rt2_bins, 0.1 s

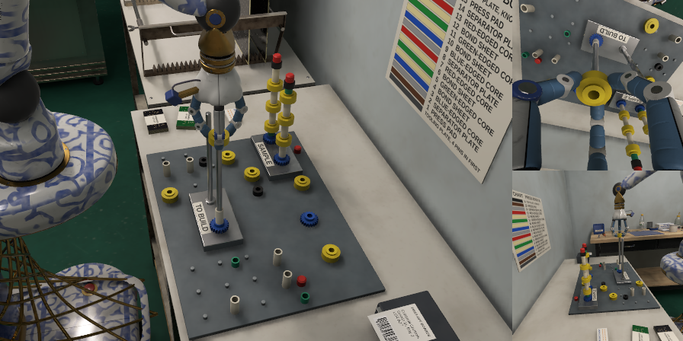R 439 -126 300, 0 0 -100, 13 99 0, 33, tips 0 -28 146, 19 10 146, -20 11 146. Base. Camera 313 -898 913, 19 72 -67, 97 -22 4

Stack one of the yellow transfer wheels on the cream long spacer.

0 128 128 126 128 128 128 225 128 128 128 128 128 128 128 128 128 128 128 128
